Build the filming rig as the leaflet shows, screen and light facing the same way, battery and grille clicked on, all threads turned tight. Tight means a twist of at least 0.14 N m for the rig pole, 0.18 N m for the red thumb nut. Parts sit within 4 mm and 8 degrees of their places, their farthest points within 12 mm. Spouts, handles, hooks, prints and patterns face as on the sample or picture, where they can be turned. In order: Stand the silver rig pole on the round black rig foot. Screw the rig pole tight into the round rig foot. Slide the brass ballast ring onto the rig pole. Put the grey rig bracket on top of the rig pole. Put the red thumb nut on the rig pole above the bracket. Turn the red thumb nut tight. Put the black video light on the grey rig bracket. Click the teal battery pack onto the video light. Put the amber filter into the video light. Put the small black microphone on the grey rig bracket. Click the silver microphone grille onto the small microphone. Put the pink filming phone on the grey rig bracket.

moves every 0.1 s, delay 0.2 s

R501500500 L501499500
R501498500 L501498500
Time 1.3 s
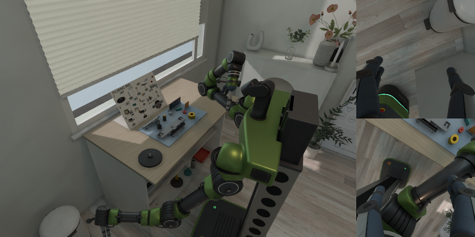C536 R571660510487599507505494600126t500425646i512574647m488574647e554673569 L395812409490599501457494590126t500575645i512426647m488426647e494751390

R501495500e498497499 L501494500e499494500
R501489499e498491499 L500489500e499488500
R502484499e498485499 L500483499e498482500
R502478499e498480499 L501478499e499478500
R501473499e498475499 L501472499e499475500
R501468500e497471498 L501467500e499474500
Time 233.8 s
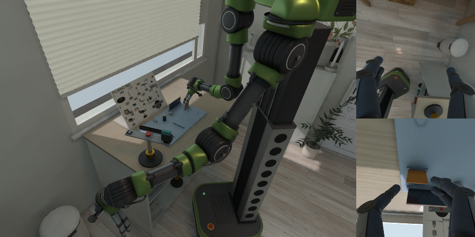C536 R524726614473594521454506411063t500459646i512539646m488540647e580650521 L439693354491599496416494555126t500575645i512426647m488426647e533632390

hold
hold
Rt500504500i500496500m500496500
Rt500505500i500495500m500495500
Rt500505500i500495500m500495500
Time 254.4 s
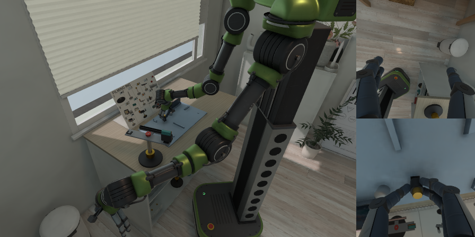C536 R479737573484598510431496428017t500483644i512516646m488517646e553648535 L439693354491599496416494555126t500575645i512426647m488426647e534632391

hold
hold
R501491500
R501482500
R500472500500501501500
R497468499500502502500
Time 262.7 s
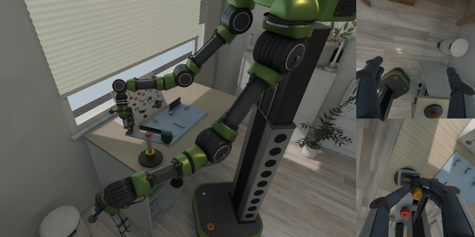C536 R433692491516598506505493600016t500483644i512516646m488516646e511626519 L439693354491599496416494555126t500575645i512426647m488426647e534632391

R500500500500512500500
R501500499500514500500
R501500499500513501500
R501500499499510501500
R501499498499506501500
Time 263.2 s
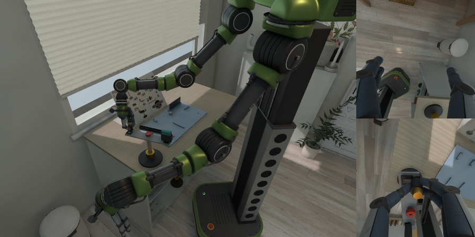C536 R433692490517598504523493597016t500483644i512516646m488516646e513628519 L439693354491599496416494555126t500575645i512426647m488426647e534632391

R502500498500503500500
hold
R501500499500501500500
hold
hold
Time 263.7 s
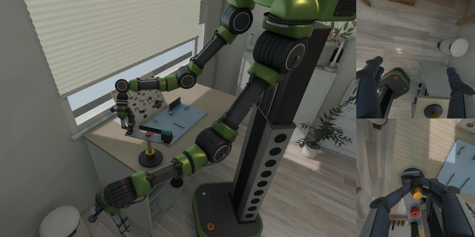C536 R433692490517598502528493596016t500483644i512516646m488516646e514629519 L439693354491599496416494555126t500575645i512426647m488426647e534632391

hold
Rt500511496i500490496m500489496
Rt500501500i500499500m500499500
Rt500499500i500501500m500501500
Rt500497500i500502500m500502500
Rt500496500i500503500m500503500
Rt500491500i500508500m500508500
Rt500484500i500519500m500518499
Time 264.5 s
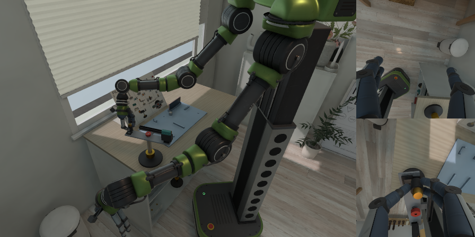C536 R433692489517598502529493595021t500481645i512519646m488519647e514629519 L439693354491599496416494555126t500575645i512426647m488426647e534632391

Rt500482501i500521500m500520500
Ri500514500m500514500
Rt500493500
Rt500497500m500502500
hold
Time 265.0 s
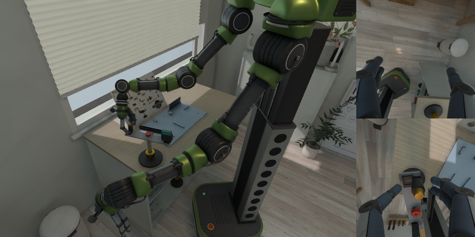C536 R433692489517598502529493596061t500461646i512539646m488539647e514629519 L439693354491599496416494555126t500575645i512426647m488426647e534632391

R501499500501500500500
R501499500503500501500
R501500498507499501500
R501500498510499501500
R501501496513499501500
R500501495516499502500
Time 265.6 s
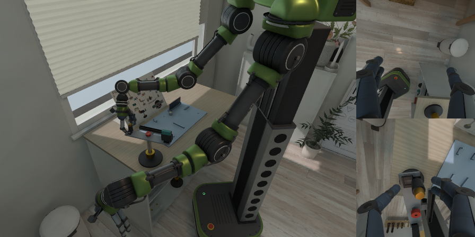C536 R433692489517598509528487595064t500459646i512540646m488540647e514628517 L439693354491599496416494555126t500575645i512426647m488426647e534632391

R500502494518499502500
R500501494518499502500
R501502496516499502500
R500501497513499502500
R501503498510500502500
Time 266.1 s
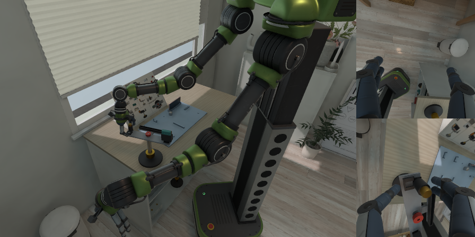C536 R433693487515594531528465590064t500459646i512540646m488540647e512626511 L439693354491599496416494555126t500575645i512426647m488426647e534632391

R501507499507500501500
R502510500
R501512501
R502510501
hold
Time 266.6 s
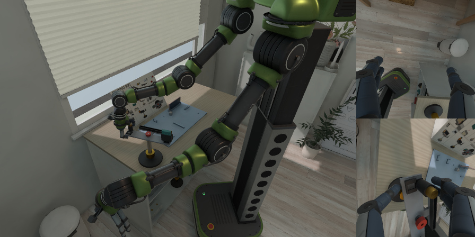C536 R432696486514589543528455585064t500459646i512540646m488540647e510622506 L439693354491599496416494555126t500575645i512426647m488426647e534632391

hold
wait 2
Rt500502500i500498500m500498500
R501498501t500509499i500493500m500493500
Rt500505500i500495500m500495500
Rt500505500i500495500m500495500
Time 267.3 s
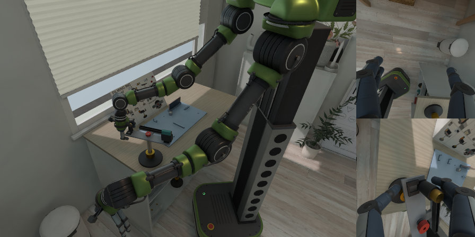C536 R432698486513589543528455585063t500459646i512540646m488540647e510622506 L439693354491599496416494555126t500575645i512426647m488426647e534632391

R501499501499500500500t500500501i500495500m500495500
R501499501498500501500t500500499m500499500
R501500500497500501500t500506499i500497500m500497500
R501500499t500515496i500492498m500490498
Rt500523494i500485497m500483496
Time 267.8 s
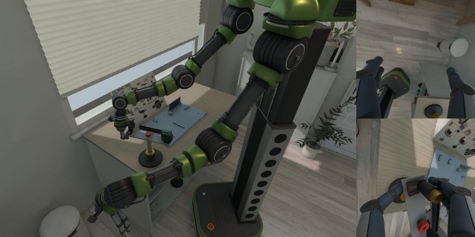C536 R432698486513590542528456585052t500465645i512533647m488534647e510622506 L439693354491599496416494555126t500575645i512426647m488426647e534632391

Rt500523493i500482496m500480495
R501499501t500523493i500482496m500480495
Rt500522493i500484496m500482496
Rt500522493i500487497
Rt500522493i500489498m500486497
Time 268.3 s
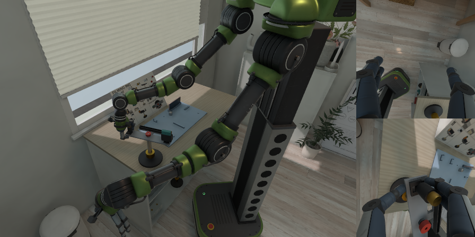C536 R432699485513590541528457586035t500473644i512524645m488526645e510622506 L439693354491600496416494555126t500575645i512426647m488426647e534632391

Ri500489498m500486497
R502499502i500488497
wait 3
Rt500517494i500489497m500487496
Rt500507498i500495499m500495499
Rt500499500i500501500m500501500
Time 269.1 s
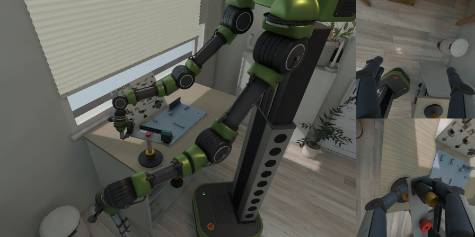C536 R432698485513591540528458586031t500475644i512522646m488524646e510622506 L439693354491600496416494555126t500575645i512426647m488426647e534632391

Rt500498500i500502500m500502500
Rt500498500i500503500m500503500
Rt500497500i500504500m500504500
Rt500490501i500511501m500509501
Rt500489501m500509501
Ri500508501
Rt500497500i500504500
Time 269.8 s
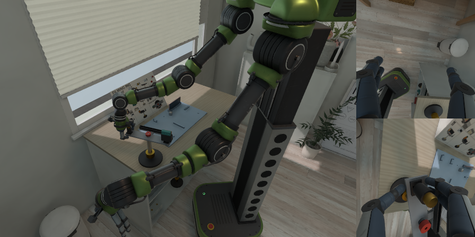C536 R432698485513590541528457586049t500466645i512531646m488532647e510622506 L439693354491599496416494555126t500575645i512426647m488426647e534632391

Rm500502500
Rt500501500
Ri500501500
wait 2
R502491502
R502481503
R502471503
R501465503
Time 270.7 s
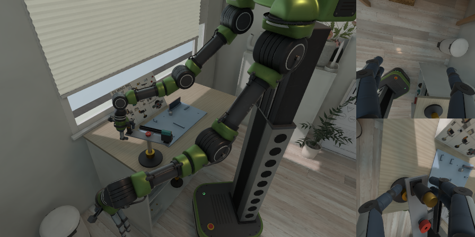C536 R432697485513590541528457586055t500463645i512536646m488536647e511623507 L439693354491600496416494555126t500575645i512426647m488426647e534632391

R499461504499501500500
R494461507499502501500t500504500i500496500m500496500
R483467516498504501500t500505500i500495500m500495500
R471473526498507502500i500495500m500495500
R462476537497510503500t500504500i500495500m500495500
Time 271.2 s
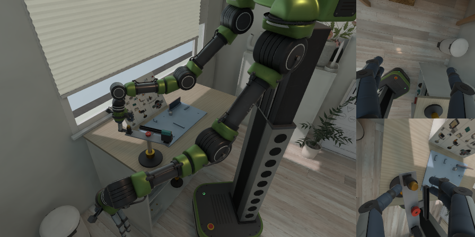C536 R431683486512591540529459586054t500464645i512535646m488535647e512624508 L439693354491600496416494555126t500575645i512426647m488426647e534632391

R462478545496511504500t500509499i500493499m500493499
R472481554495512504500t500502500i500498500m500498500
R487485561495513505500t500509498i500493498m500493498
R505490564495513505500t500498501i500502501m500501501
R519494563495513504500i500502501m500502501
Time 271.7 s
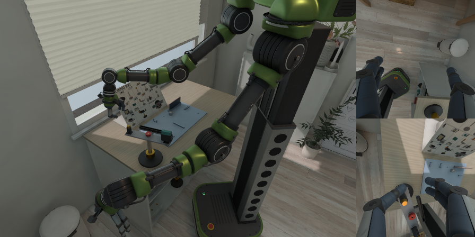C536 R417673502514593533543464583037t500473645i512527646m488527646e503617515 L439693354491600496416494555126t500575645i512426647m488426647e534632391

R528497562496512504500
R531499561496512504500m500502500
R532500561496512504500
R532500561496512503500
R531500561496512503500
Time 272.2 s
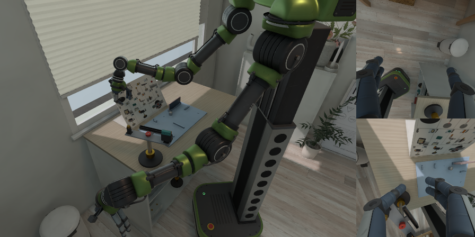C536 R425670532512597523562475574040t500471646i512528647m488528647e516631532 L439693354491599496416494555126t500575645i512426647m488426647e534632391

R532500561496511503500
R533503560496511503500
R535507558496511503500
R536513555497511503500
R538520551497511503500
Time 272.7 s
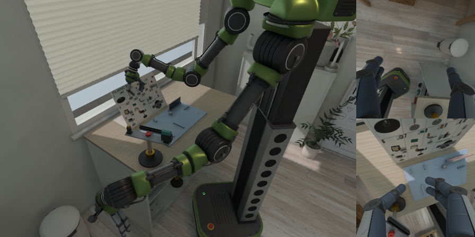C536 R438671556510598515574483565040t500471646i512528647m488529647e527638540 L439693354491600496416494555126t500575645i512426647m488426647e534632391

R539528546497510503500
R540535540497509503500
R540541533497508503500
R539546527498507502500
R538550521498506502500
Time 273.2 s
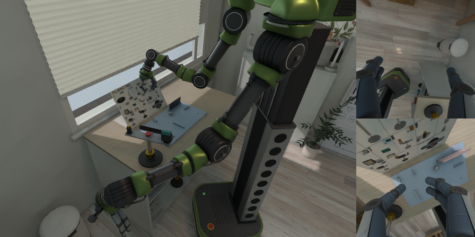C536 R455681577507599508584490553040t500471646i512528647m488529647e542644545 L439693354491599496416494555126t500575645i512426647m488426647e534632391

R538553516499505502500
R537554514499505502500
R537554513499505501500
R536553513499505501500
R534551512499504501500
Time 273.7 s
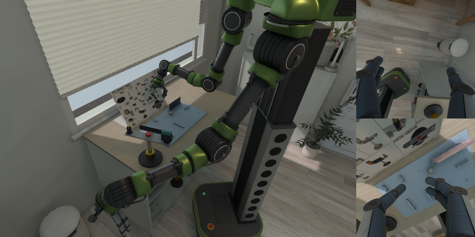C536 R473705587504600504590494544040t500471646i512528647m488529647e558649541 L439693354491599496416494555126t500575645i512426647m488426647e534632390

R530544511499504502500
R525537509499503502500
R519527506
R514519504500502500500
R508510502500501500500
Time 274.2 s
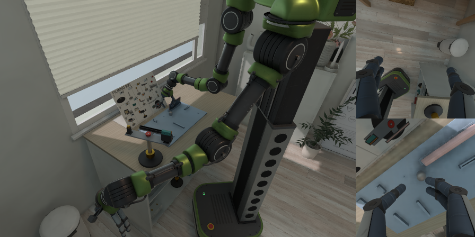C536 R486724591502600502592497539040t500471646i512528647m488529647e563649540 L439693354491599496416494555126t500575645i512426647m488426647e534632390

R504504501
hold
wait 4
R500499499
hold
hold
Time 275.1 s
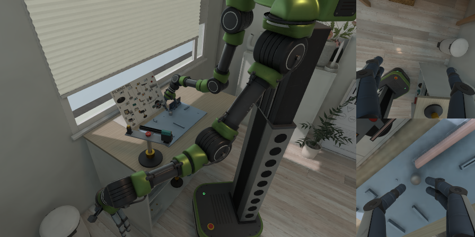C536 R489729592502600502593497538040t500471646i512528647m488529647e564650540 L439693354491599496416494555126t500575645i512426647m488426647e533632390

hold
R501507500
R501515500
R502522500
R501523501
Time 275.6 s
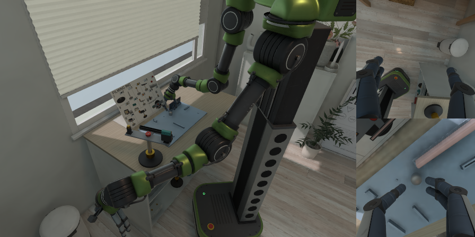C536 R489731592502600502593497538040t500471646i512528647m488529647e563650540 L439693354491599496416494555126t500575645i512426647m488426647e533632390

R502522501
R501518501500500500500
R501511500
hold
hold
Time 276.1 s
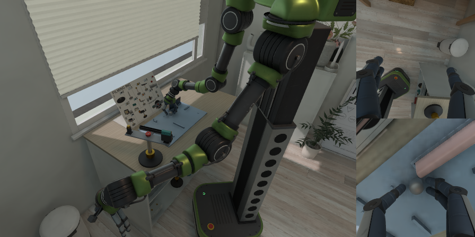C536 R489740592503600501593497538040t500471646i512528647m488529647e561649542 L439693354491599496416494555126t500575645i512426647m488426647e533632390

Rt500505500i500495500m500495500
Ri500494500
R501500500t500506500m500495500
Rt500506500i500494500m500495500
Rt500506500i500494500m500495500
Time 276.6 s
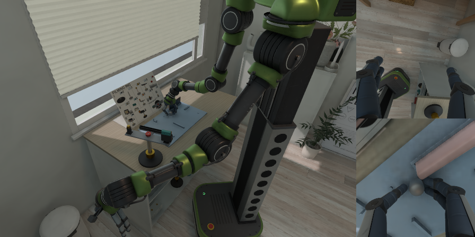C536 R489741592503600501593497538031t500476646i512523647m488524647e560649543 L439693354491599496416494555126t500575645i512426647m488426647e534632390

Rt500506500i500494500m500495500
Rt500501500i500499500m500495500
Rt500507497i500494498m500495498
Rt500521490i500483493m500485494
Rt500533482i500473488m500475489
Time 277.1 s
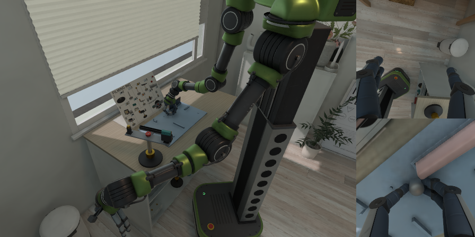C536 R489741592503600501593497538024t500479646i512520647m488520647e560649543 L439693354491599496416494555126t500575645i512426647m488426647e534632390

Rt500534480i500470486m500472487
R501499500
Rt500531482
Rm500471487
Rt500531483i500470486
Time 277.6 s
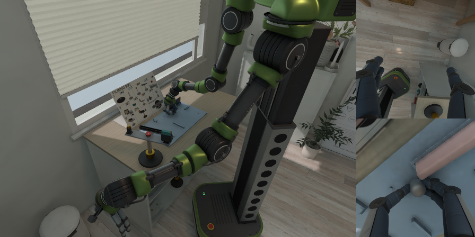C536 R489741592503600501593497538018t500484643i512518646m488519646e560649543 L439693354491599496416494555126t500575645i512426647m488426647e534632390

hold
R501498500
R501492500
R501483500
R500475499
R499469496500499500500
R494468487500497500500
R489469478500495500500
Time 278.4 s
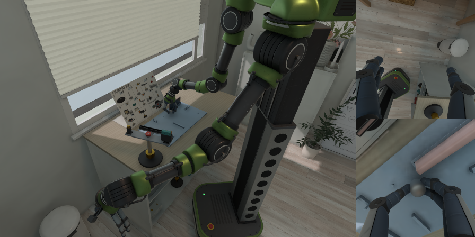C536 R489736592503600502593497538018t500484643i512518646m488519646e562649541 L439693354491599496416494555126t500575645i512426647m488426647e534632390

R484470466500492500500
R479469458500491500500
R477468452500489500500
R476467451500489500500
R476466450499488500500
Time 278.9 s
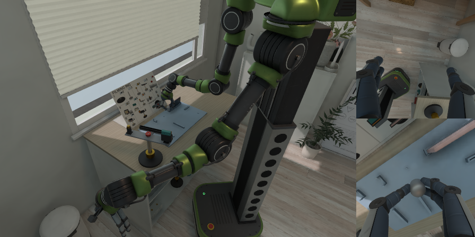C536 R483723581502600502589497545018t500484643i512518646m488519646e565650536 L439693354491599496416494555126t500575645i512426647m488426647e533632390

R476466450499489500500t500530484i500470485m500471486
R475466450499489500500
R475466451499489500500
R475466451499488500500
R475466450499488500500
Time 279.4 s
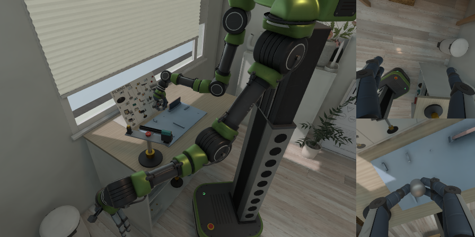C536 R472708559502600503580496560018t500484643i512518646m488519646e564650534 L439693354491599496416494555126t500575645i512426647m488426647e533632390

R475467450500489500500
R475467449500489500500
R475470449500488500500
R475473448499488500500
R474476446499488500500
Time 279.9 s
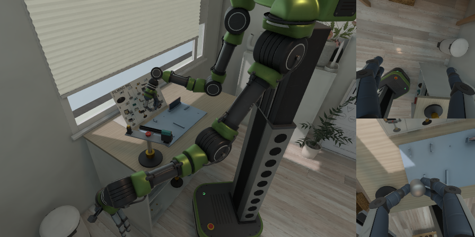C536 R459693537502600504568496573018t500484643i512518646m488519646e555649533 L439693354491599496416494555126t500575645i512426647m488426647e534632391

R473478445499488500500
R472482444499487500500
R472486444499487500500
R473490445499487500500
R474493448500488501500
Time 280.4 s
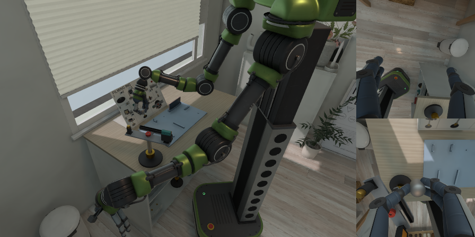C536 R445682510502600504551496586018t500484643i512518646m488519646e537643527 L439693354491599496416494555126t500575645i512426647m488426647e534632391

R478495454500490501500
R482497462499491501500
R487498472499494500500
R491499481499495500500
R495499490
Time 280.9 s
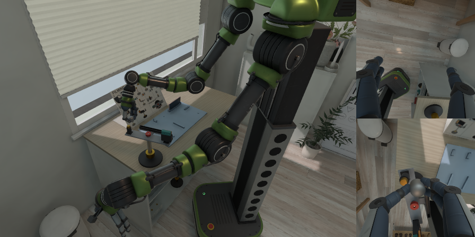C536 R435680491501600504537496593018t500484643i512518646m488519646e526637520 L439693354491599496416494555126t500575645i512426647m488426647e534632391

hold
hold
hold
Rt500529485m500471485
hold
hold
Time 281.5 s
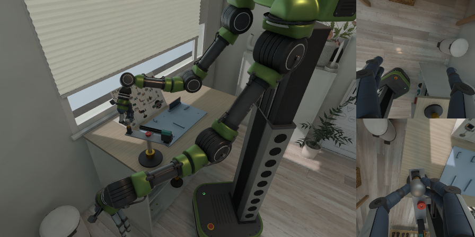C536 R432680485501600504533496594018t500484643i512518646m488519646e522634518 L439693354491599496416494555126t500575645i512426647m488426647e534632391

R501500502
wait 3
R502499501
R502500501502501500500
R502501501504501499500
R502503500504502499500
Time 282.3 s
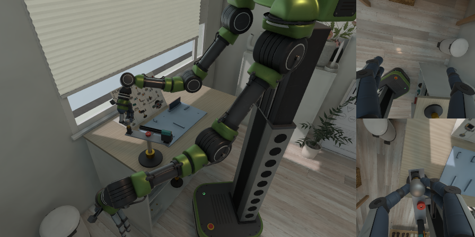C536 R432680486501600503533496594018t500483644i512518646m488518646e522634518 L439693354491599496416494555126t500575645i512426647m488426647e534632391

R502503500503501499500
R502505500502501499500
R501505501
R501506501
R501506501
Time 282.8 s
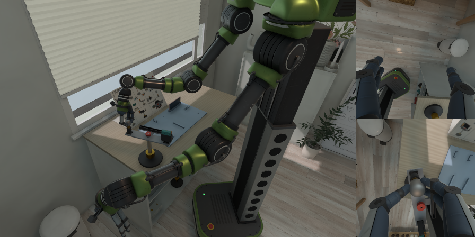C536 R432682486503600508535491593018t500483644i512518646m488518646e522634517 L439693354491600496416494555126t500575645i512426647m488426647e534632391

R501505501
R501505501
R501505501
R501506501
R502506501
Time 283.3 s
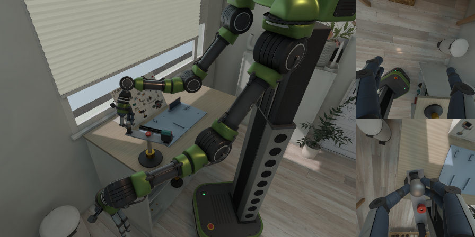C536 R432685486503600509535491593018t500483644i512518646m488518646e521634517 L439693354491599496416494555126t500575645i512426647m488426647e534632391

R502506501
R501506500
R501507500
R501509501
R502511501
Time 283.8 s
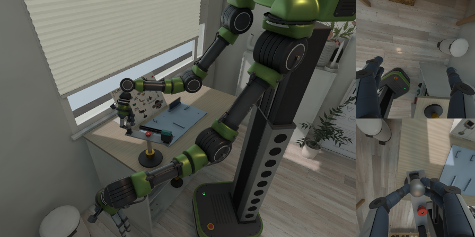C536 R432686485503600509535491593017t500483644i512518646m488518645e521634517 L439693354491599496416494555126t500575645i512426647m488426647e534632391

R502513501
R500500501500500500500t500532481i500472487m500474488
R501500501
hold
hold
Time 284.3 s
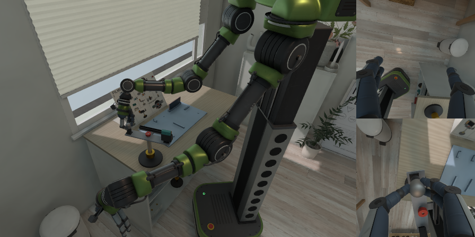C536 R432687485502600508535491593017t500484643i512517646m488518645e521633517 L439693354491599496416494555126t500575645i512426647m488426647e533632390

hold
hold
hold
hold
R502499501
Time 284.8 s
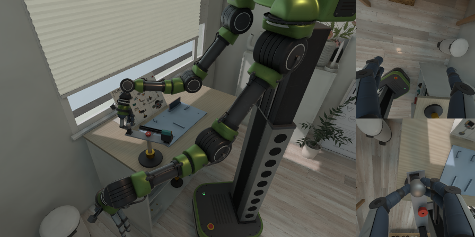C536 R432687485502600509535491593017t500484643i512518646m488518645e522634517 L439693354491599496416494555126t500575645i512426647m488426647e534632391

Ri500471486m500472487
R502498501
Rt500525487i500477490m500478491
Rt500509497i500492498m500492498
Rt500499500i500501500m500501500
Rt500498500i500502500m500502500
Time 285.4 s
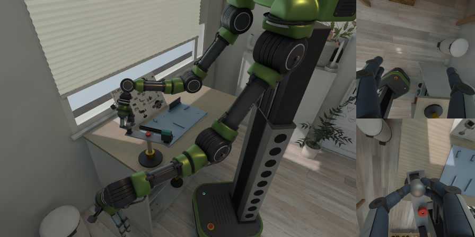C536 R432687485502600509535491593018t500484643i512518646m488519646e522634517 L439693354491599496416494555126t500575645i512426647m488426647e534632391

Rt500498500i500503500m500503500
Rt500497500i500503500m500504500
Rt500491501i500508500m500508500
Rt500491501i500508500
Rt500493501i500505500m500504500
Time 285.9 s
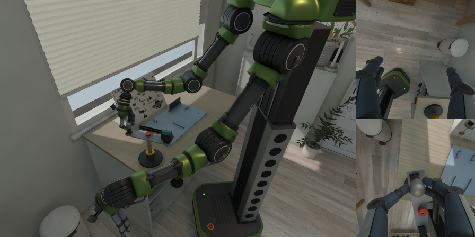C536 R432687485502600509535491593029t500478644i512524647m488524646e522634517 L439693354491600496416494555126t500575645i512426647m488426647e534632391

hold
hold
hold
R501491502
R502483501
R503473501500499500500
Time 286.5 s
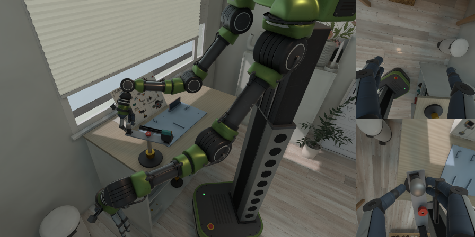C536 R432686485503600509535491593041t500471645i512529647m488528646e522634517 L439693354491599496416494555126t500575645i512426647m488426647e534632391

R508471500499497500500
R518480498498492500500
R530495495497487500500
R541508493497482500500
R546513492496480500500
